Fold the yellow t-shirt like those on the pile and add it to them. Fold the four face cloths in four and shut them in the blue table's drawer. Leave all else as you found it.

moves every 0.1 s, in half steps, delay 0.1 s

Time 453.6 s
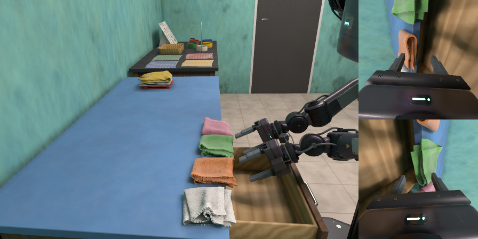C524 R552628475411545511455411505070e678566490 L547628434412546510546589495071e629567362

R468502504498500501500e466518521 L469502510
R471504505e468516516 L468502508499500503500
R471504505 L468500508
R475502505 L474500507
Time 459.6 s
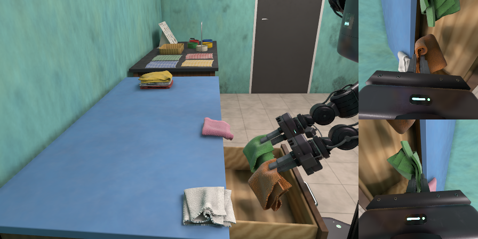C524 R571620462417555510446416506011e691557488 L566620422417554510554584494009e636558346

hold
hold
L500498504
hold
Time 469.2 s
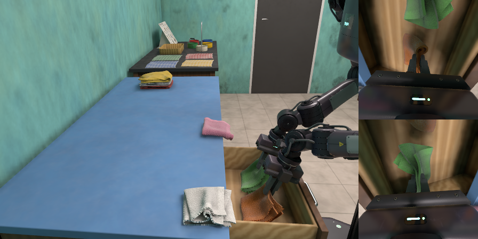C524 R573651467468595504406468511011e669569491 L569650429468595504594532489009e636566359

R510518501497500486500 L508518498498500485500
R510518501497500486500e481506503 L505520497498500485500
R505516502498500485500e479508512 L505518497499500487500
R504512503498500488500e480506509 L503514498499500489500
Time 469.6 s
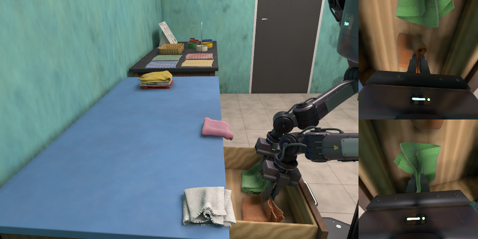C524 R575655468477597503403477511011e665571492 L570655428477597503597523489009e638568364

L502506499
R503502501501500497500
hold
hold
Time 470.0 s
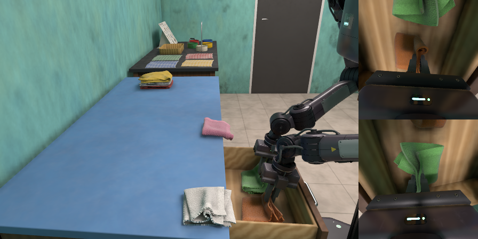C524 R575656467480598503403479511011e663571492 L570656428479598503597521489009e638568365

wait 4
L503500501
R503504501 L503504501499500498500
R503508501498500497500 L503508501500500496500
R500510500 L503510501
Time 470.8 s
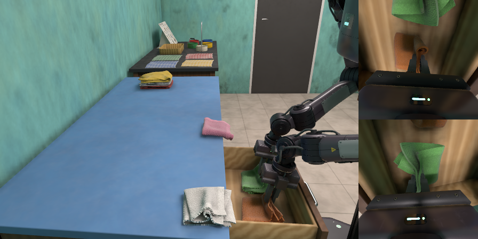C524 R575657468480598502403480511011e663571492 L570657428480598502597520489009e638569366

R500510500500500496500 L502512499500500496500
R499510498500500496500 L499510498
R499510498 L500508500498500497500
R497508499 L498508501
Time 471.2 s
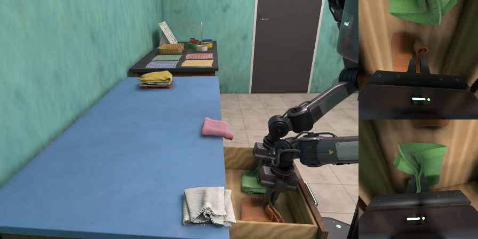C524 R575659467482598502402482512011e661571491 L569659427482598502598518489009e638569368

R496508500 L496508500500500500500
R493508499500500500500e491504505 L493508499501500502500
R491506500501500502500e493504508 L492508498
R491504500501500502500e492502507 L490504499499500503500
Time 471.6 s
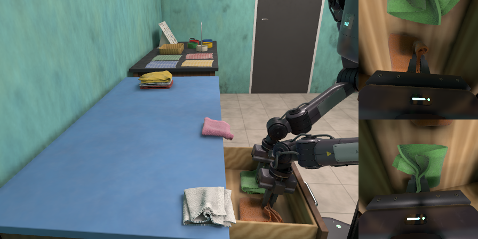C524 R573661467481598503403481511011e660572492 L568661427481598502598519489009e636570368

R490504499499500503500e492500502 L490502499
R490506499e492502502 L490504499499500503500
R490504499499500503500e492502502 L490504499502502503500
R490504499 L490504499502502503500
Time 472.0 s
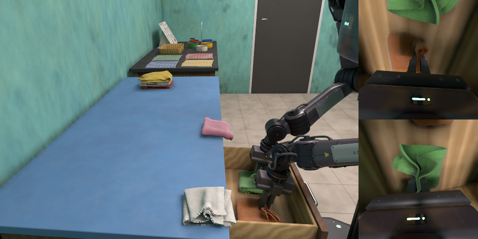C524 R571662467478598502403478512011e658572493 L565662427478598503597522488009e635570368

R488504500500500504500 L490504499500500504500
R488504500501500506500 L488502500500500504500
R487504498501500506500 L487502498500500504500
R487504498501500506500 L489502497499500507500
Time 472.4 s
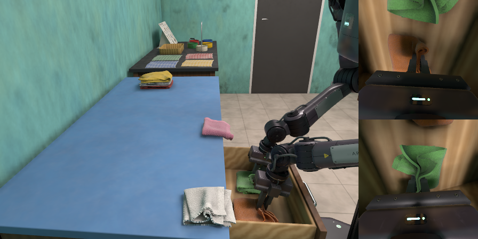C524 R568662466475597503404474511011e657572492 L563662427475597503596525488009e634569367

R487502498499500507500 L489502497499500507500
R487502498499500507500 L489502497501500506500
R487504498499500507500 L486500496501498506500
R487502498499500507500 L486500496499498507500
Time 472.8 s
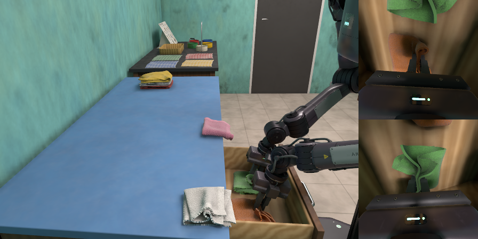C524 R565662466470595504405470511011e656572492 L560662426470595504595530489009e633569366

R487502498499500507500 L487500498499500507500
R487502498502500508500 L487500498500500509500
R486502499502500508500 L487500498502500508500
R488502500500500509500 L489500497501500506500
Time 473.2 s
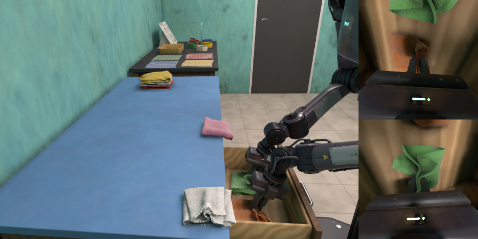C524 R562662465466594505407466511011e655572492 L557662425465594504593535489009e631569365

R493500499 L493500499500500504500
hold
hold
hold
R496502500 L497500499500500504500
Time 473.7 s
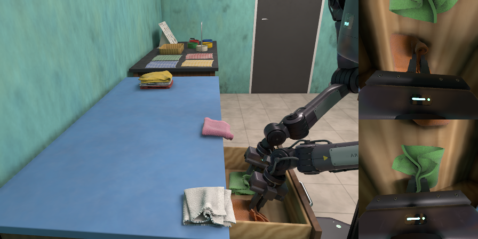C524 R562662465464593504407464511011e655572492 L556662425464593504593536489009e631568365

R490502499500500504500 L491500500501500506500
R487500498500500509500 L487498498501500506500
R487500498500500509500 L487498498499500507500
R488502500501500506500 L488498500500500509500
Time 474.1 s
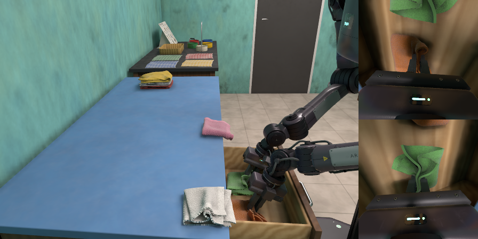C524 R559662465461592505409460511011e654573492 L554662425460592505591540489009e630568365

R487500498499500507500 L488498500502500508500
R487500498500500509500 L487498498501500506500
R487500498500500509500 L488500500499500507500
R486500499500500509500 L488500500500500509500
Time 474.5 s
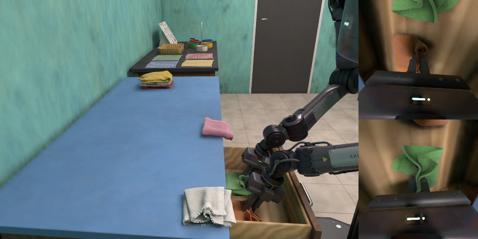C524 R556662464457590505411456511011e653573492 L551662424456590505589544489009e629568364

R488500500501500506500 L488498500500500509500
R488498500501498506500 L488498500501500506500
R487500498500498509500 L488498500501500506500
R487500498500500509500 L487498501500500509500
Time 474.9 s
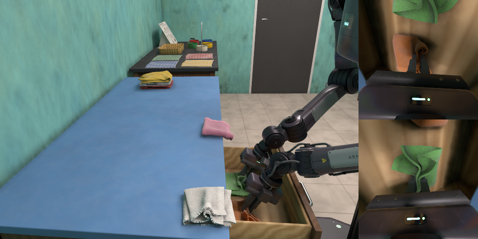C524 R554662464453588505412453510011e652573492 L549662424452588506587548490009e628568364

R487498498500500509500e490502508 L488498500500500509500
R487498501e488502511 L488498500500500509500
R487500501501500506500e489502509 L488498500500500509500
R488500500500500509500e490502506 L488498500500500509500
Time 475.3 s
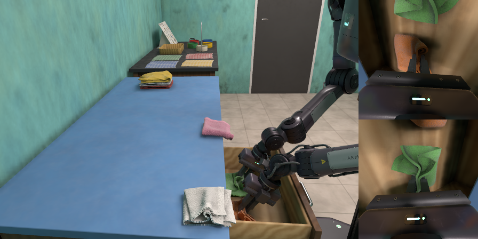C524 R551662463450586506414449510011e650573493 L546662424447585506584553490009e627568365

R488498500500500509500 L489498501502500508500
R488498500501500506500 L489498501502500508500
R487498498501500506500 L489498501500500509500
R487500498500500509500 L489498501500500509500
